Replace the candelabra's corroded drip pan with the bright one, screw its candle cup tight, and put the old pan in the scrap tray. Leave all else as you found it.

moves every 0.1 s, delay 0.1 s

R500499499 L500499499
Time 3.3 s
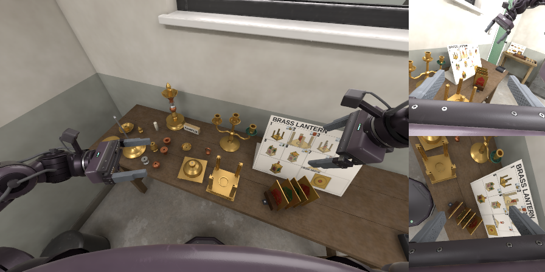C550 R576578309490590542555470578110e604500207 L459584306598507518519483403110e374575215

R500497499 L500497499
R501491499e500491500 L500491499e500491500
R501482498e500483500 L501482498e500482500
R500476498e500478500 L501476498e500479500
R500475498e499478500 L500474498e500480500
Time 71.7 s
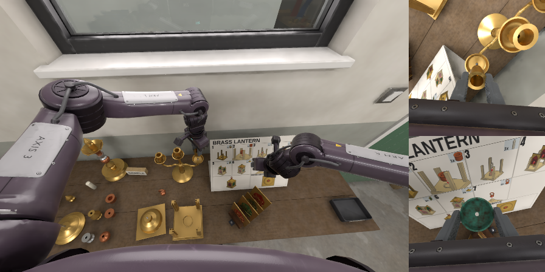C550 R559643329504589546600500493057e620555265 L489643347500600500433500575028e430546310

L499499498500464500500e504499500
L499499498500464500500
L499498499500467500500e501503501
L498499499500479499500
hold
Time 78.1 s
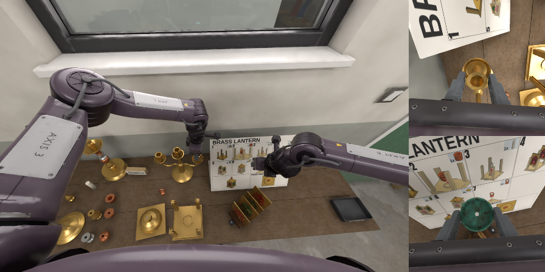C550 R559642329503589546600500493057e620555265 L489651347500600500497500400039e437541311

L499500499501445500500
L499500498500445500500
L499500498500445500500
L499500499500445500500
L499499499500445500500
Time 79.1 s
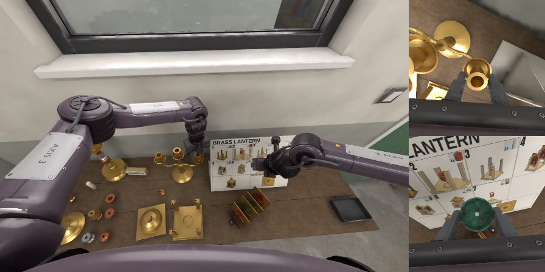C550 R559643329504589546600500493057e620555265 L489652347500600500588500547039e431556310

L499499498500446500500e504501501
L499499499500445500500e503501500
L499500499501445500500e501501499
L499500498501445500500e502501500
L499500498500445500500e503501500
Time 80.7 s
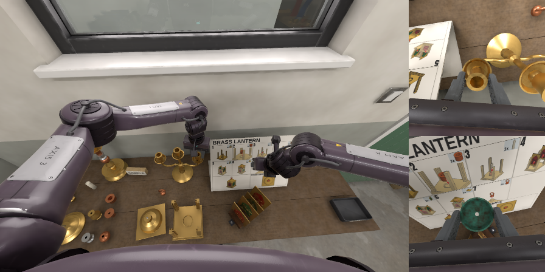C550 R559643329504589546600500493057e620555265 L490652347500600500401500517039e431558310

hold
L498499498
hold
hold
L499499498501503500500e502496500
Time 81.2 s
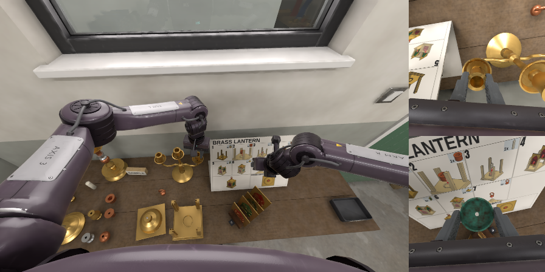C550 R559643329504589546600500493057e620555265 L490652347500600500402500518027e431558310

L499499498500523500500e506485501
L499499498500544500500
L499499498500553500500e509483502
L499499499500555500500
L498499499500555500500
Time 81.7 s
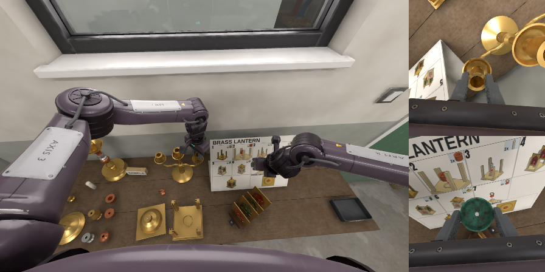C550 R559643329504589546600500493057e620555265 L490653347500600500433500574027e433551311

L498499499500555500500
L498499499500555500500
L498499499500555500500
L498499499500554500500
L498499499500554500500
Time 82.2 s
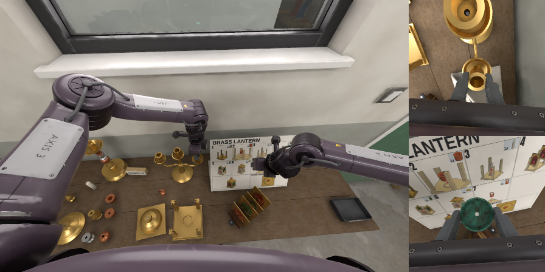C550 R559643329504589546600500493057e620555265 L490653347500600500530500595027e436544311

L498499499500555500500e506497500
L498499499500555500500e501502500
L498499499500555500500e502503500
L499499499500555500500e503501500
L499499499500555500500e504501501
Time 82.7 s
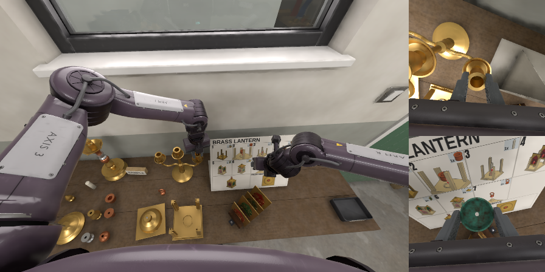C550 R559642329503589546600500493057e620555265 L489652347500600500598500522027e437541311

L499499499500555500500e502503501
L499499499500555500500e503501500
L499499499500555500500e504501500
L499499499500555500500e502502500
L499499499500554500500e502502500
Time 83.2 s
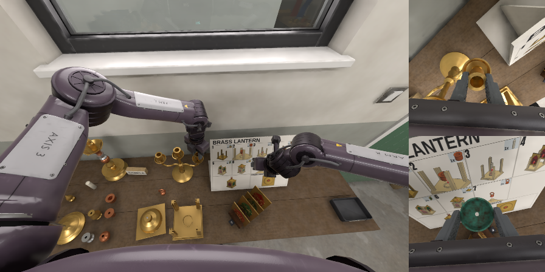C550 R559642329503589546600500493057e620555265 L490652347500600500568500426027e438541311

L499499499500555500500e501504501
L499499499501555500500e501502501
L499499499501555500500e504499500
L499499499500551500500e503501500
L499499499500532500500
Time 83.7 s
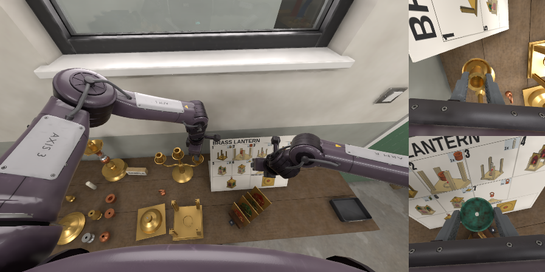C550 R559643329504589546600500493057e620555265 L490653347500600500471500404027e438541311

hold
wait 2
L499499499500500500515
L499499499500500500512
hold
hold
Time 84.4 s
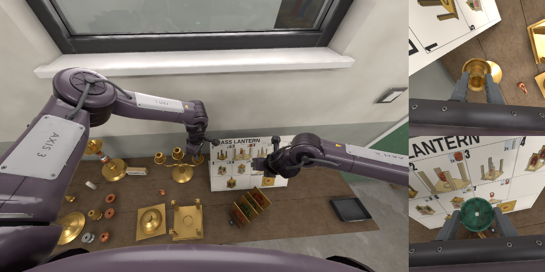C550 R559643329504589546600500493057e620555265 L490653347500600500454500411029e438541311

hold
hold
L499500498501488500500
L499500498501466500500
L499500498500450500500
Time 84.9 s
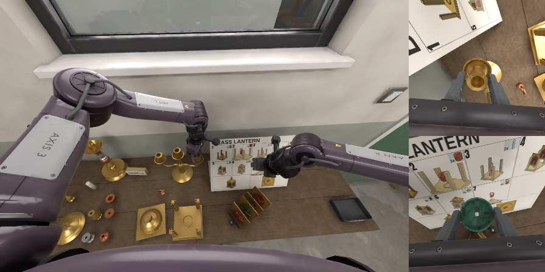C550 R559643329504589546600500493057e620555265 L490653347500600500461500408039e438542311

L498499499500445500500
L498500499500445500500
L499500498500446500500
L499500498500446500500
L499499499501445500500
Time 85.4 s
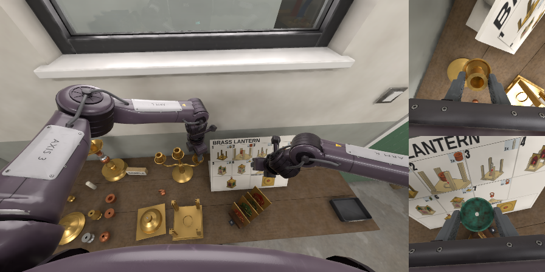C550 R559643329504589546600500493057e620555265 L490653347500600500556500417039e434551311

L499499499501445500500
L499500498500445500500e501506499
L498500498500445500500
L499499499501446500500e502501500
L499500499500446500500e502499499
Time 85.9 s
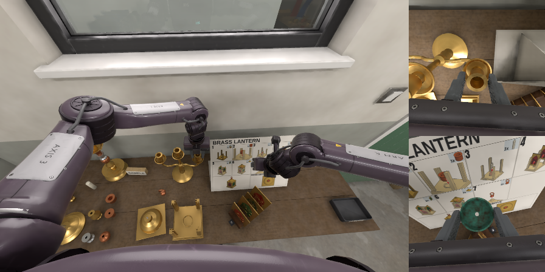C550 R559643329504589546600500493057e620555265 L490653347500600500600500507039e432557310

L500499499500445499500e502500500
L499499498500445500500e503499500
L498499498500445500500e503502501
L499499499500445500500e503501500
L499500499500445500500e503502500
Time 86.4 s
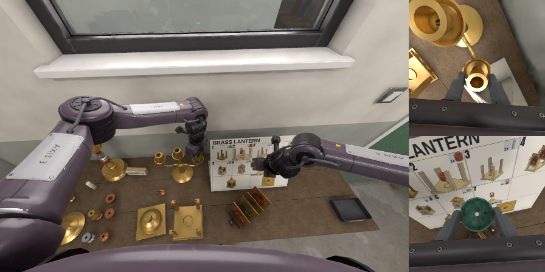C550 R559643329504589546600500493057e620555265 L490653347500600500544500590039e431556310

L499499499501445500500e502501500
L499500498500445500500e503499500
L499499499500445500500e502501499
L499499499500446500500e503502500
L499500498500446500500
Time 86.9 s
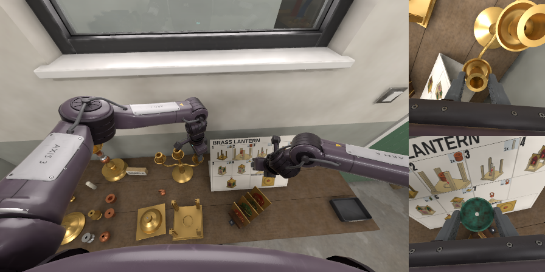C550 R559643329504589546600500493057e620555265 L490653347500600500444500583039e432556310

L499500499500445500500e500510498
L498500498500457500500
L499499499500480500500
L499500498500495500500
hold
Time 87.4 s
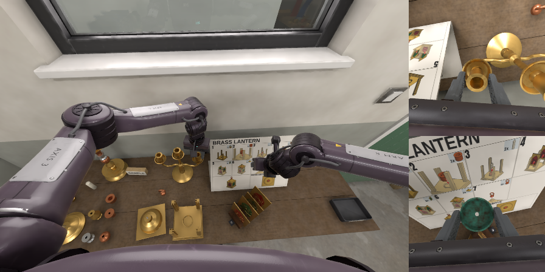C550 R559643329504589546600500493057e620555265 L490653347500600500402500517039e431560310

hold
L499499499500501500461
hold
hold
hold
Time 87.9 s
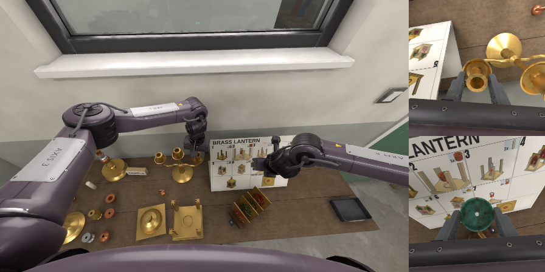C550 R559643329504589546600500493057e620555265 L490653347500600500402500517039e431560310

hold
hold
hold
hold
L499499498500512499500
L499499499500534499500e504486502
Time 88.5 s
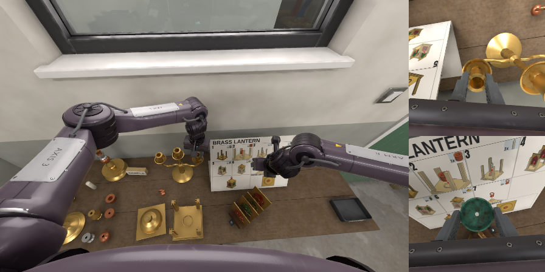C550 R559643329504589546600500493057e620555265 L490653347500600500402500520027e431560310

L499499499500550499500e507479503
L499499499500554500500
L499499499500554500500
L499499499500555500500
L499499499500555500500
